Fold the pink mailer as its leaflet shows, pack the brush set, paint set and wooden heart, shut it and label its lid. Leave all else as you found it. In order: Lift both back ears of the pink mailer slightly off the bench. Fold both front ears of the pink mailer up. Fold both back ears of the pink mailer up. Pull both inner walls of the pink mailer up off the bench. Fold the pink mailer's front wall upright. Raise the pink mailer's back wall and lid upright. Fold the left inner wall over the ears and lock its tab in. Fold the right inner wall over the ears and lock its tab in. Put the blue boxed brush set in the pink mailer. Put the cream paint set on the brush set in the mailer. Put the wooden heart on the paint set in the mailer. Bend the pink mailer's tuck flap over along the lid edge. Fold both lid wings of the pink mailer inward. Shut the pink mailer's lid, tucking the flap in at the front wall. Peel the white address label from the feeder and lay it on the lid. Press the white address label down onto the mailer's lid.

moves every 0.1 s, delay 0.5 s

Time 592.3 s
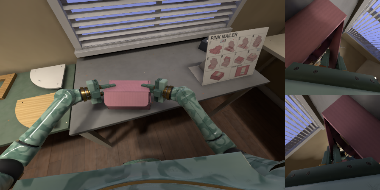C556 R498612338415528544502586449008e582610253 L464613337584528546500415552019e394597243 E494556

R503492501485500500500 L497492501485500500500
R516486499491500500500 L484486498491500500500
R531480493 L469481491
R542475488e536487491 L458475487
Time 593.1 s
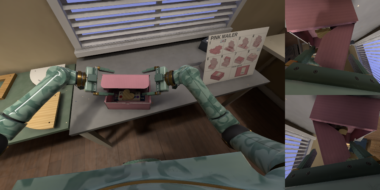C556 R501606338415548521501543410108e588601270 L461606337584549523499458591108e386581258 E494556

R506516501509488494484 L507458524527537521496
R502518499514482491500 L506457523527539519500
R500518498517479488485 L505458522525540518493
R500518498519477487500 L506459522523541517500
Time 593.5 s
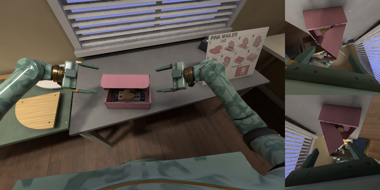C556 R517598334416549522501543410093e602596267 L446595335583552520508453588108e378573255 E494556

R500518499519476487485 L509460521522543516494
R498518499518477487500e488499514 L520470513520544514500
R496517499518477487484e486500513 L532482503519545513493
R493516499519476487500e486500514 L538501490516546513500
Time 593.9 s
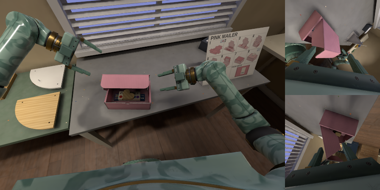C556 R520603334417553514519552417061e602595268 L447578345571570502562436546104e388560277 E494556

R491513499519476487485e487499514 L538514481514546512493e524496508
R490512499518477487500 L537522477512547511500e517497505
R490511499517479488500 L536522476509547510493e520495505
R494507499511487492500 L535522477506545510500e525495506
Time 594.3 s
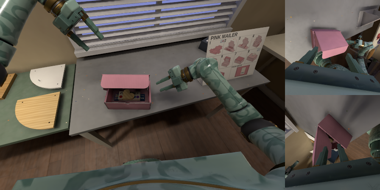C556 R520611334425566503554564445031e599593274 L452562353550586489583448480091e407541294 E494556

R498502500504495497500 L531519480504540509500e525495505
L521513486502528506500e518495503
L511506493501515502500e509496501
L503502498
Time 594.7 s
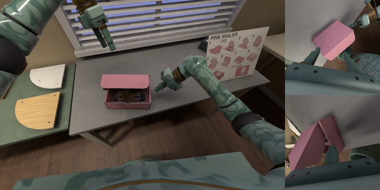C556 R517617334438578499578561486000e593593279 L467565347524596482555472421077e419537298 E494556

L500500499500501500500
hold
hold
hold
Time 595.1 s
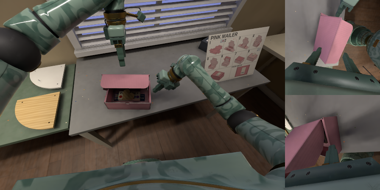C556 R515619334444583499583556502000e590593281 L479573339500598481507481402070e428535300 E494556

hold
R500499499
R500499498
hold
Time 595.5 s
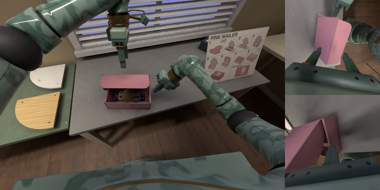C556 R515619334444583499583556502000e590593281 L480574339499598481502481402070e429534301 E494556

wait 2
R493504500501501500500 L498509488500500500503
R486509499501502500500 L496520478500501500505
R487511499500502500500 L496532482499502500500
R493509499 L499540493499502500514
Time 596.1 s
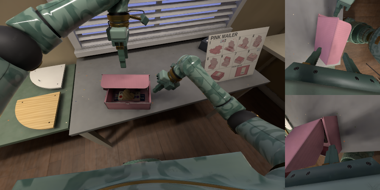C556 R515619334444583499583556502000e591593281 L480574339499598481502481402070e429535301 E494556

R499506500 L501541499
R500505500500500500500 L501537500503500500508e500533495
R500505500 L499533497516500500500e485539489
L498529493530500500492e473544482
